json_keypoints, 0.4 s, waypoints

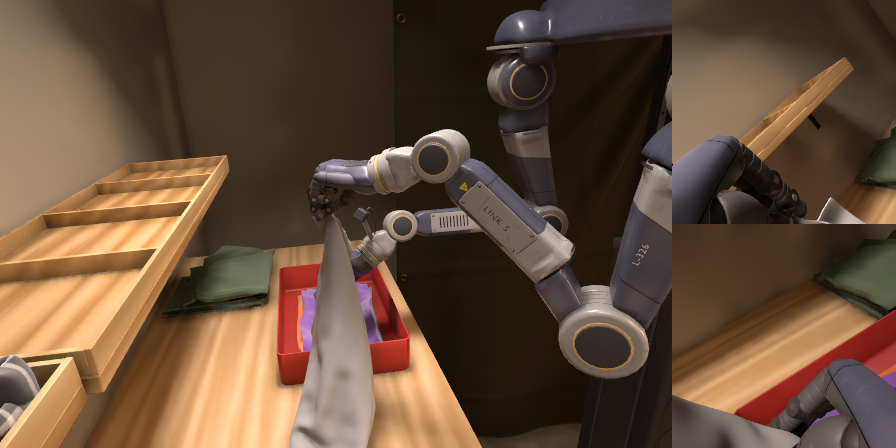R 500 -148 139, 43 67 -61, 74 -64 -19, 0, tips 15 41 124, 24 47 125, 6 48 126, -10 41 57, -21 40 52. L 489 -90 364, 44 -32 -84, -68 49 -55, 0, tips 14 -44 124, 25 -51 126, 6 -45 123, -11 -43 56, -22 -42 51. Base. Camera 529 587 596, -8 -93 -35, -99 11 -6
{"right": {"points": [448.5, -229.1, 211.4, 492.3, -142.0, 140.7, 507.1, -154.9, 136.9], "thumb": [14.5, 40.6, 124.5], "index": [23.7, 47.1, 124.7], "middle": [6.1, 48.5, 125.8], "ring": [-9.5, 40.8, 57.3], "little": [-21.2, 39.9, 52.4]}, "left": {"points": [435.6, -51.8, 464.9, 482.1, -85.1, 358.9, 495.6, -95.0, 369.8], "thumb": [14.5, -44.3, 124.0], "index": [25.1, -50.5, 125.8], "middle": [5.6, -45.0, 123.0], "ring": [-10.5, -43.0, 55.8], "little": [-21.9, -42.0, 50.9]}, "base": [0.0, 0.0, 0.000]}

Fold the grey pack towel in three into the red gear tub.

{"right": {"points": [449.7, -229.0, 213.0, 493.5, -142.0, 142.3, 508.4, -154.8, 138.5], "thumb": [21.6, 83.5, 97.6], "index": [15.9, 25.9, 113.3], "middle": [3.3, 26.4, 110.5], "ring": [-10.2, 43.5, 55.6], "little": [-21.5, 41.5, 50.9]}, "left": {"points": [435.4, -51.9, 465.0, 481.9, -85.2, 359.0, 495.4, -95.1, 369.9], "thumb": [21.5, -85.5, 97.6], "index": [16.5, -27.3, 113.7], "middle": [3.8, -29.4, 112.2]}}
